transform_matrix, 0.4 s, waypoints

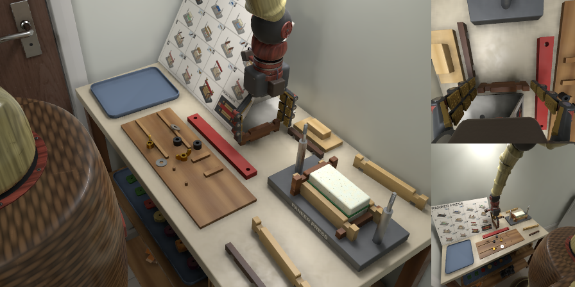R 601 227 27, -1 0 -100, -99 -11 1, 123. Camera 140 -510 732, 32 69 -66, 91 -42 0
matrix: 0.114 -0.993 -0.006 0.601 -0.993 -0.114 0.001 0.227 -0.001 0.006 -1.000 0.027; gripper: 0.123

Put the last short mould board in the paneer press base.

matrix: 0.114 -0.993 0.000 0.600 -0.993 -0.114 -0.004 0.227 0.004 0.000 -1.000 0.027; gripper: 0.108
